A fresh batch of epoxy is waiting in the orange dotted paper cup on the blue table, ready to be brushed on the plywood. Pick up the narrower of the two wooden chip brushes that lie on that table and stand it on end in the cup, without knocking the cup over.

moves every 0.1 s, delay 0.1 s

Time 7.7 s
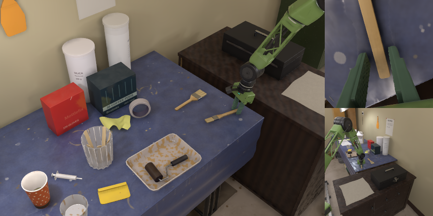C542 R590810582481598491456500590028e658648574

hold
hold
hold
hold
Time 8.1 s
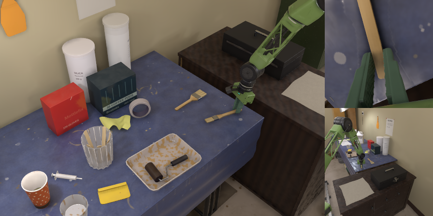C542 R590810582481598491457500590015e658648574

hold
R500497500
R500492500
R499483500
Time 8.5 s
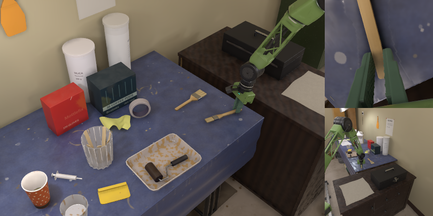C542 R590809582481598491457500590014e658648574

R499473500500499500500
R498463500500497500500
R496455501500493500500
R493453501500490500500
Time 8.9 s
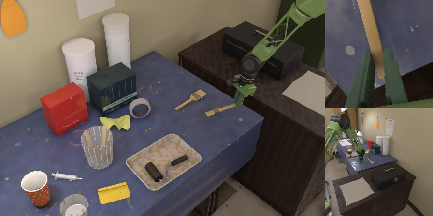C542 R589797582481598491454500589014e664642573

R489452502500488500500
R485453503500488500500
R482455504500488500500
R476459505500488500500
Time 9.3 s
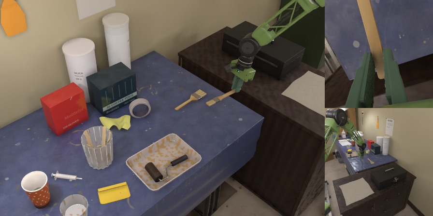C542 R584776583483598488439500579014e673633572

R470464506500488500500
R466472507500489500500
R467480507500491500500
R472488506499494501500
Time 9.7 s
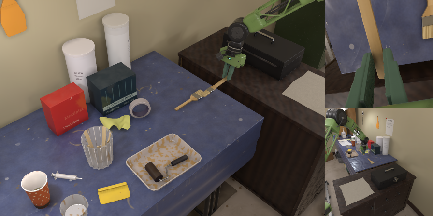C542 R571762586486598485426500568014e673633572

R480494504499497501500
R488498503
hold
hold
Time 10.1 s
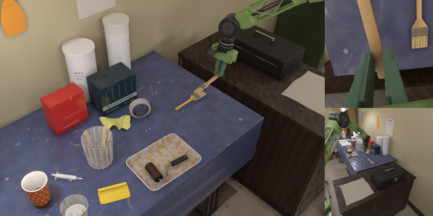C542 R563759588486598484424500565014e668638573

hold
R500500500
hold
B501502500
B504507500
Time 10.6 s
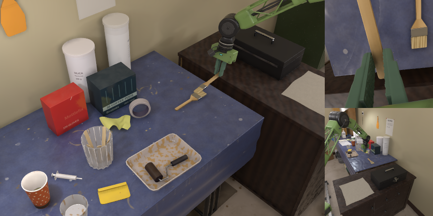C542 R563759588486598484424500565014e668638573

B508512500
B512517500
B515522500
B518527500
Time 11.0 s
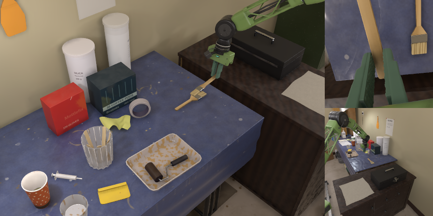C542 R558759583486598484424500565014e664638570

B520532500
B523536500
B527539501
B529543501
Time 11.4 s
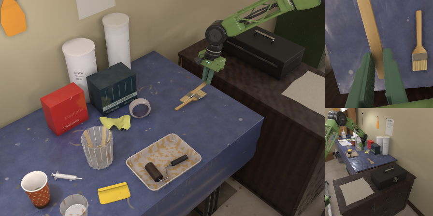C542 R546759571486598484424500565014e653638559

B530547500
B533551500
B535553500
B537556501
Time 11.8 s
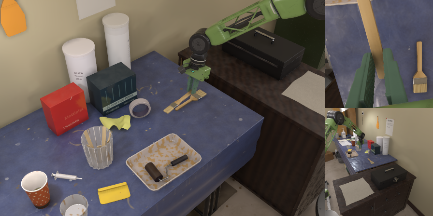C542 R528759554486598484424500565014e636638543

B538557501
B540559500
B540561500
B541562500
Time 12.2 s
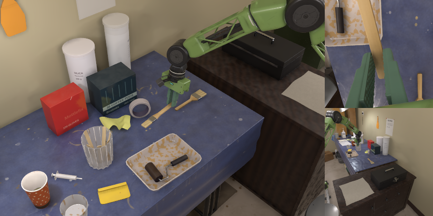C542 R506759534486598484424500565014e614638522

B541562501
B541562500
B541562500
B541562501
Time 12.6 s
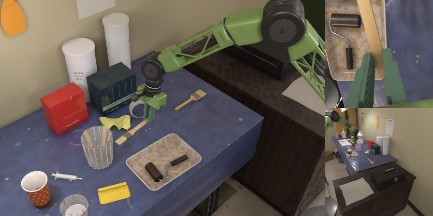C542 R483759511486598484424500565014e591638500

B540560501
B539558501
B538557500
B537555500
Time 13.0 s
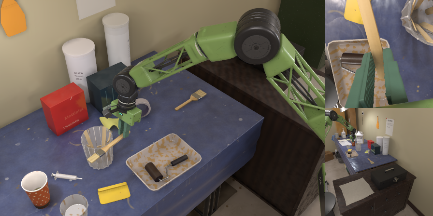C542 R460759490486598484423500564014e568638479

B535552500
B532549500
B530545500
B528541501
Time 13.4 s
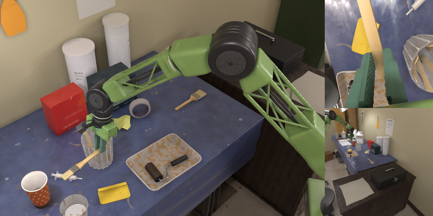C542 R441759472486598484423500564014e548638460

B525538501
B523534500
B520529500
B516525500
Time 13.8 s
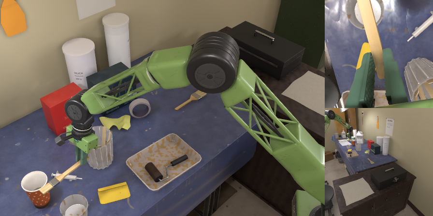C542 R427759459486598484423500564014e533638446

B513520500
B511515500
B507510500
B503506500
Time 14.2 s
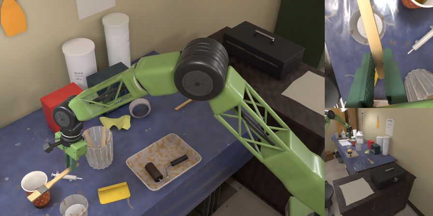C542 R420759452486598484423500564014e525638439

hold
hold
hold
hold
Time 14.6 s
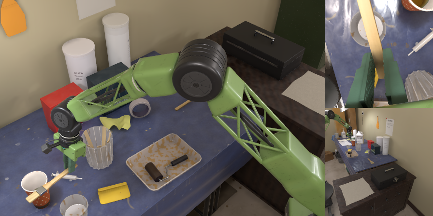C542 R419759451486598484423500564014e524638438

hold
R499497501502499499500
R497492502504498497500
R494486504508497494500
R492480506511496491500
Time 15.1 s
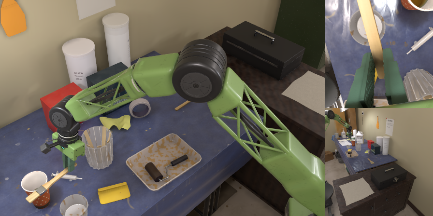C542 R419758452488598486422500563014e524638437

R489477508513495490500
R487476510514494490500
R485476509514494490500
R484476509515494490500
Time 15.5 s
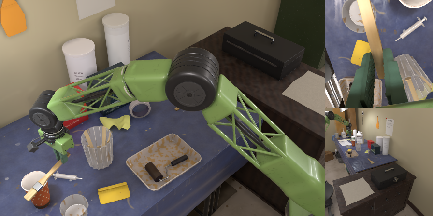C542 R414748455502600504418500557014e519642432

R483478510515494490500
R483478510515494491500
R483478511515494492500
R483479510516494492500
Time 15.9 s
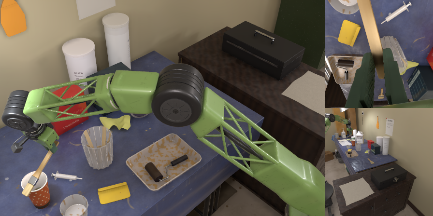C542 R407738459514596525413500550014e510651427

R482482510516494492500
R482485510516494492500
R482488510516494492500
R482492509517494493500
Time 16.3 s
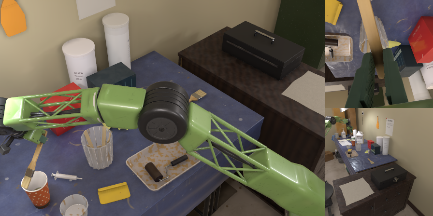C542 R400730463522585547409500542014e500662422

R483498509517494493500
R484502508517494494500
R486509508516494494500
R489514507516494494500
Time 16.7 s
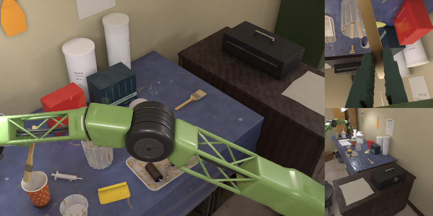C542 R393728467524569568406499534014e492674417

R493523504513495496500
R496531501509496497500
R498533500505498498500
R498535499
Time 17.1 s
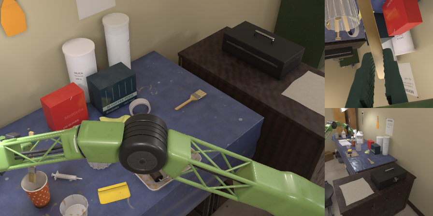C542 R389737469523553581404499527014e488681414

R499533497
R500531497
R500529497
R499528497
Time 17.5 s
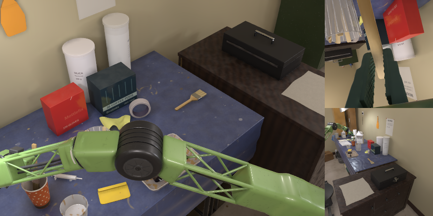C542 R389751468523552583404500527014e485686413

R499527497
R499525497
R500520498
R499517498
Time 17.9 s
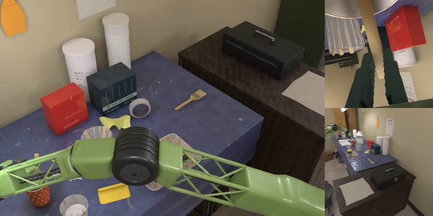C542 R388762467523552582404500527014e483691412

R500512499
R500507499
R500502500
hold
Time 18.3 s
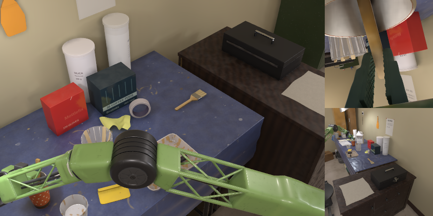C542 R388768466523552582404500527014e482694412

hold
hold
hold
R500500500500500500531
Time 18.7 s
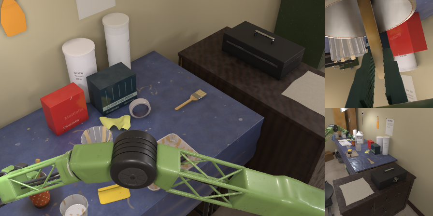C542 R388768466523552582404500527014e482694412

hold
hold
hold
hold
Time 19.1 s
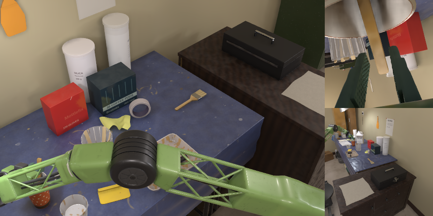C542 R388768466523552582404500527037e482694412

hold
R500500499
R499498496
R498495492
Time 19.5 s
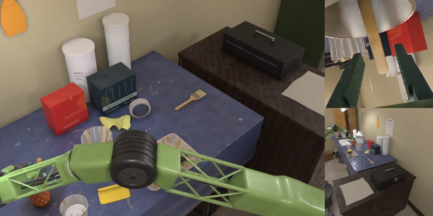C542 R388768466523552582404500527045e482694412

R496489486
R494484480
R493478476
R493474475
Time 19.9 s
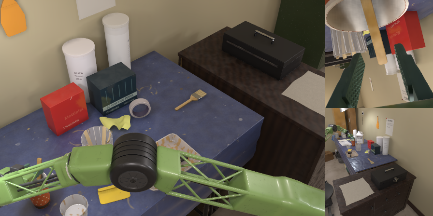C542 R387764460523552582404500527045e482694409

R493470476
R493470477
R495471482
R496474487
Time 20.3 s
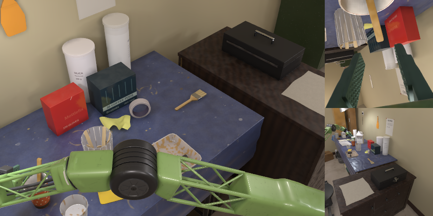C542 R384752450523552582404500527045e482694403

R497481492
R498489495
R499495498
hold
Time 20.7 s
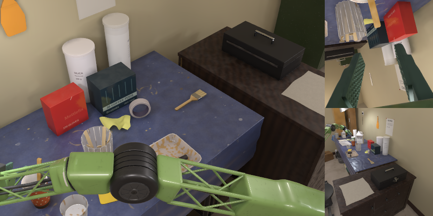C542 R382743446523552582404500527045e482693400

hold
hold
hold
hold
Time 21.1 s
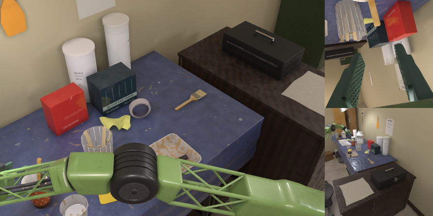C542 R382743446523552582404500527045e482694400

hold
hold
hold
hold
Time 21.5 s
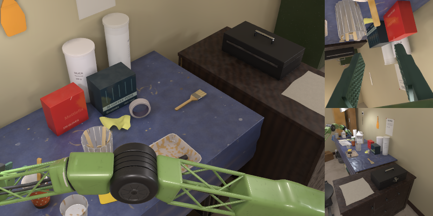C542 R382743446523552582404500527045e482694400

hold
hold
hold
hold
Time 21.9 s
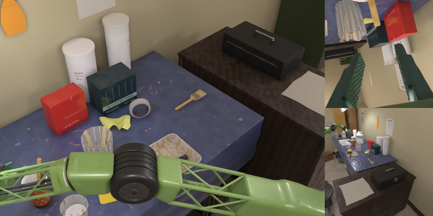C542 R382743446523552582404500527045e482694400

hold
hold
hold
hold
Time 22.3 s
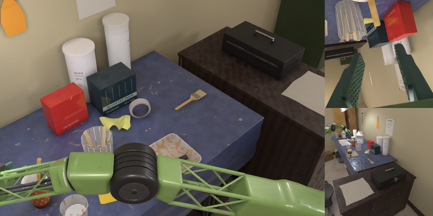C542 R382743446523552582404500527045e482694400

done
